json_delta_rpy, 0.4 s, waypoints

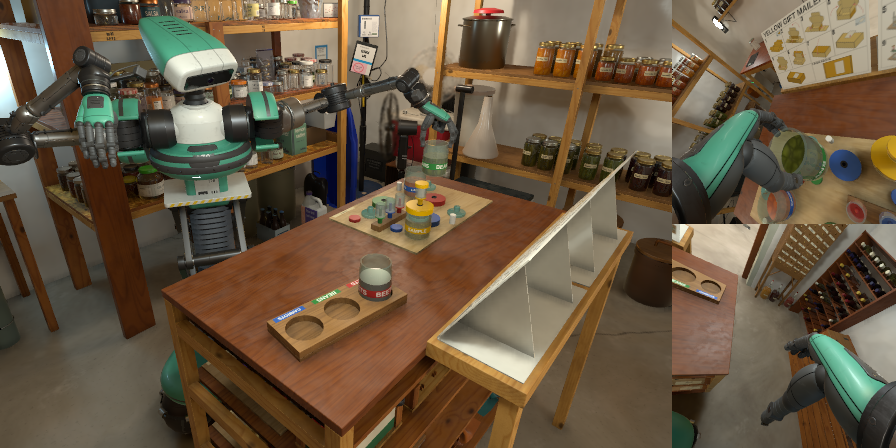R 375 -210 359, 0 0 -100, 100 0 0, 96, tips 15 -12 123, 21 106 124, 4 106 125, -13 107 122, -28 104 102. L 266 726 272, 0 1 -100, -37 -93 -1, 70, tips 16 -4 124, 24 -89 125, 6 -90 125, -10 -42 56, -22 -42 51. Base. Camera 1502 -30 686, -85 28 -45, 32 95 0

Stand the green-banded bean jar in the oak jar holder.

{"right": {"position": {"x": -0.2, "y": -0.9, "z": -0.4}, "rotation": {"roll": 0.1, "pitch": 0.0, "yaw": 0.0}}, "left": {"position": {"x": 91.3, "y": -101.3, "z": 47.3}, "rotation": {"roll": -0.3, "pitch": -0.1, "yaw": -6.3}, "grip": 0.58, "thumb": {"thumb_x": 1.2, "thumb_y": -30.5, "thumb_z": -3.4}, "index": {"index_x": -1.7, "index_y": 16.1, "index_z": -0.8}, "middle": {"middle_x": -0.1, "middle_y": 14.5, "middle_z": -2.0}, "ring": {"ring_x": -0.4, "ring_y": 0.6, "ring_z": 0.5}, "little": {"little_x": 0.7, "little_y": 0.8, "little_z": -0.4}}, "base": {"forward": 0.0, "left": -0.1, "turn_left": 0.0}}
